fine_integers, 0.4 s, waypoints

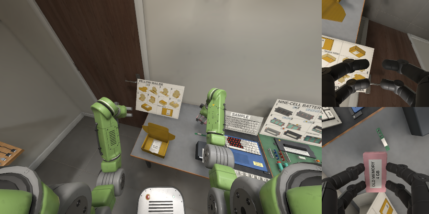R 565 -306 172, 12 0 -99, -74 66 -9, 34, tips 18 -25 146, 18 26 146, -18 25 146, -18 -25 146. L 529 227 289, 57 4 -82, -7 100 0, 19, tips 19 17 130, 18 -18 130, -18 -17 130, -18 17 130. Base. Camera 113 -1 817, 66 -1 -75, -1 -100 0
56473,-30596,17186,-12419,27674,-763,3426,1839,-2468,14580,1842,2558,14582,-1842,2538,14566,-1842,-2489,14598,52856,22744,28851,-845,25345,334,1901,1888,1750,13032,1842,-1751,13040,-1842,-1679,13011,-1842,1654,13012,0,0,0

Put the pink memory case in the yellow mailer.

48927,-23792,29959,-6883,26694,-1656,1972,1838,-914,14068,1842,282,13783,-1842,270,13769,-1842,-198,13771,52809,22758,28877,-844,25344,337,1884,1888,1788,13046,1842,-1781,13032,-1842,-1644,13016,-1842,1664,13005,-7,-1,-1
